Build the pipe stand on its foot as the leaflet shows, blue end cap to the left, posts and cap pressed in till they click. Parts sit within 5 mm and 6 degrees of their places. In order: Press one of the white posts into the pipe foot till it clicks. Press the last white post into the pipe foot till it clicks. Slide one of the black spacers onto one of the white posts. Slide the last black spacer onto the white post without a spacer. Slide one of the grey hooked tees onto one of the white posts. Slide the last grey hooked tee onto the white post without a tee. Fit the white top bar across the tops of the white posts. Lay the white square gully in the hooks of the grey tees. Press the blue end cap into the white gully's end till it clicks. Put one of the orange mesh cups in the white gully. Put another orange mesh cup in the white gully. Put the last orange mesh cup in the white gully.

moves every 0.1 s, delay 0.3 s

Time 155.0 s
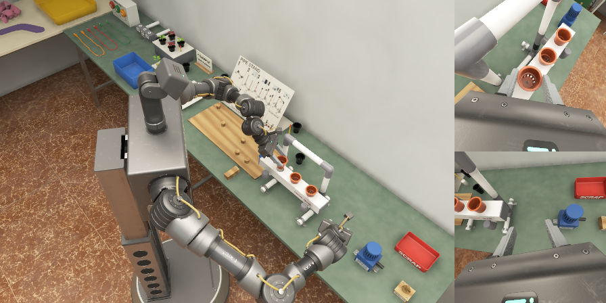C550 R609821424539571559584499445060e535769343 L564822507563573475462501407048e495781583

L498512500
L499511500
L500511500
L500511500
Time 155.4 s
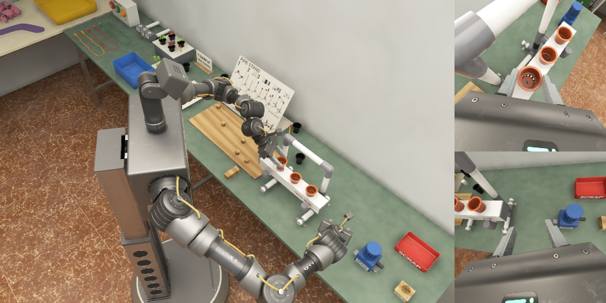C550 R609821424539571559583499445060e535769343 L563824507563573475462501407048e493782582

L500509500
L499508500
L500505500
hold
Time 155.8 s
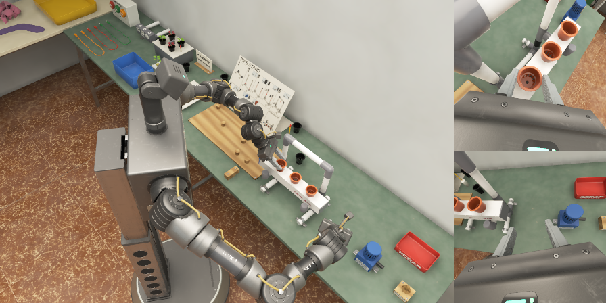C550 R609821424539571559583499445060e535769343 L563829507564573475463501407048e491785582

hold
L500500500499500500518
hold
L500500500500500500500
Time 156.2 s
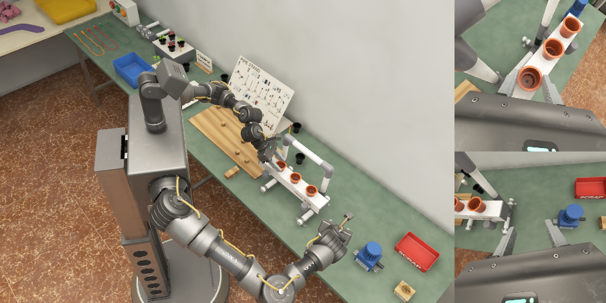C550 R609821424539571559584499445060e535769343 L563831507564573475463501407048e489787582

hold
L499497500
L497486501
L494475504
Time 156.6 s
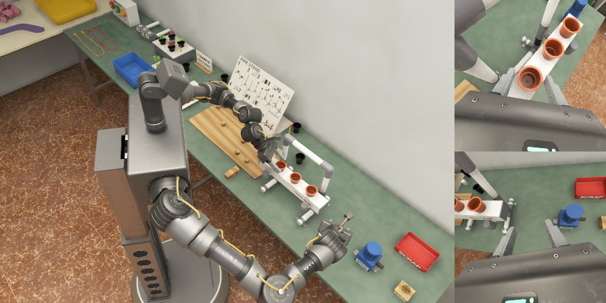C550 R609821424539571559584499445060e535769343 L563831507564573475463500407066e489787582

L486473514
L476477526
L470486534
L470494534
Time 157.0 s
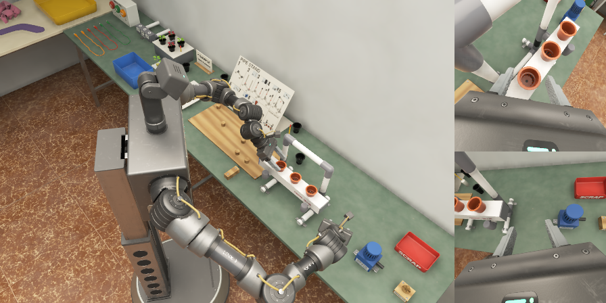C550 R609821424539571559584499445060e535769343 L562826508564573475463500407066e491784583

L476498527e468486524
L484498518
L493499508
hold
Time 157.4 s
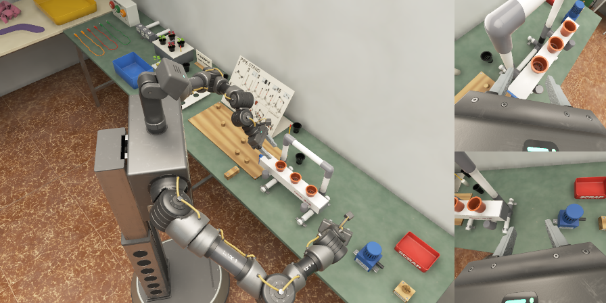C550 R609821424539570559584499445060e535769343 L551820519564573475463500407066e481776594

hold
hold
hold
hold
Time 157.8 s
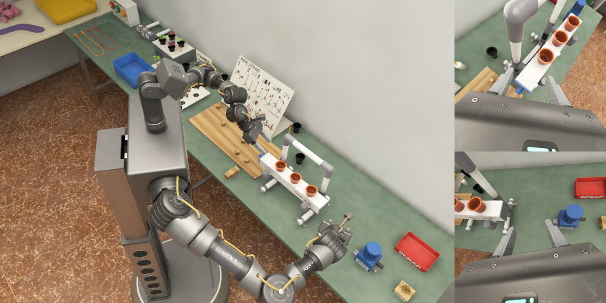C550 R609821424539571559584500445060e535769343 L547819524564573475463500407066e475773599

hold
hold
hold
hold
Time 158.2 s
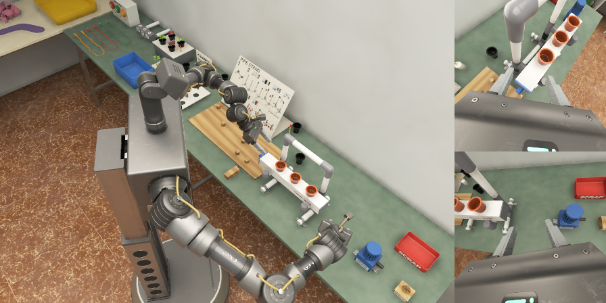C550 R609821424539571559584499445060e535769343 L547819524564573475463500407066e475773599

hold
hold
hold
hold
